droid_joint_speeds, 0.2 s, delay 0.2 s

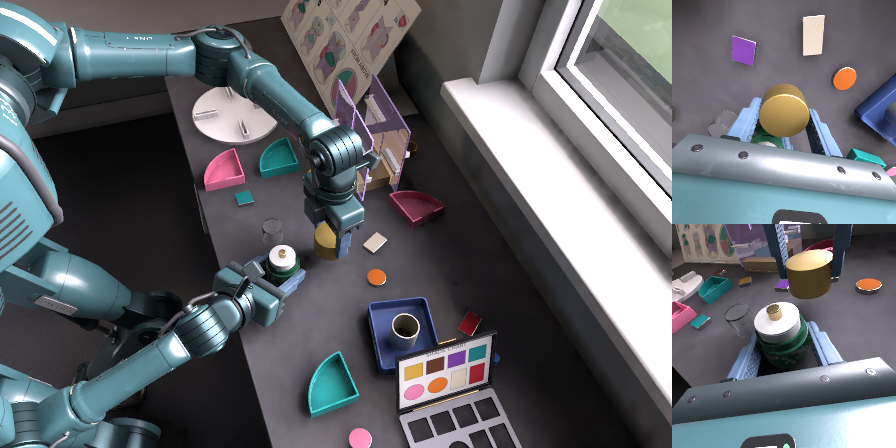R joints 6 2 -27 107 -140 51 -36, 458 68 770, 50 79 -36, 84 -54 0, 57. L joints 78 23 -78 77 -103 93 84, 538 106 813, 1 -1 -100, 53 -85 1, 57. Torso joints 288. Base. Camera 510 -493 1631, 4 61 -79, 100 1 5

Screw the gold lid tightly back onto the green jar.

[0.00, 0.00, 0.00, 0.01, 0.00, 0.01, 0.01, 0.56, 0.01, 0.07, 0.04, 0.63, 0.14, 0.15, 2.33, 0.57, -0.004, 0.000, 0.000, 0.00]
